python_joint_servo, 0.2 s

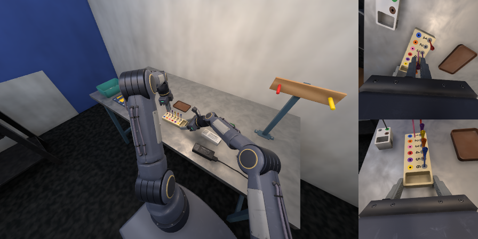R joints -40 86 14 42 22 42 103, 445 408 882, -15 75 -64, 98 20 0, 70. L joints 31 24 -14 76 1 69 -103, 418 530 963, 9 -15 -98, 85 52 0, 9. Torso joints 488. Camera 30 59 1502, 49 48 -73, 70 -72 0
right.servo_j([-0.691, 1.501, 0.237, 0.736, 0.393, 0.736, 1.806])
right.gripper.move(0.070)
left.servo_j([0.547, 0.417, -0.239, 1.325, 0.015, 1.202, -1.801])
left.gripper.move(0.009)
torso.move(0.488)

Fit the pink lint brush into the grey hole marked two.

right.servo_j([-0.690, 1.501, 0.238, 0.736, 0.393, 0.735, 1.805])
right.gripper.move(0.063)
left.servo_j([0.568, 0.486, -0.233, 1.229, 0.030, 1.231, -1.812])
left.gripper.move(0.007)
